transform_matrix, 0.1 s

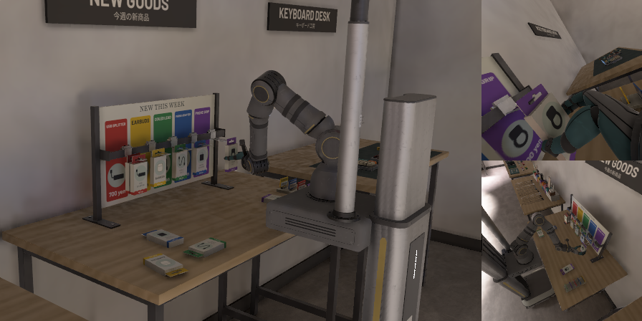R 553 -157 156, 98 0 -18, 0 -100 1, 53, tips 13 6 105, 18 71 105, 4 71 105. Base. Camera -687 1516 622, 57 -79 -22, -81 -59 3
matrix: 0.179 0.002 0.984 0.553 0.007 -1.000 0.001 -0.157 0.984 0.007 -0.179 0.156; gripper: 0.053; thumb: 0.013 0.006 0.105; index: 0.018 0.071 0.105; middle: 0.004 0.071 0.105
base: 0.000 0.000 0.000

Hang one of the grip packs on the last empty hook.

matrix: 0.175 0.003 0.985 0.554 0.007 -1.000 0.001 -0.157 0.985 0.007 -0.175 0.156; gripper: 0.038; thumb: 0.014 0.021 0.104; index: 0.018 0.062 0.104; middle: 0.004 0.065 0.104
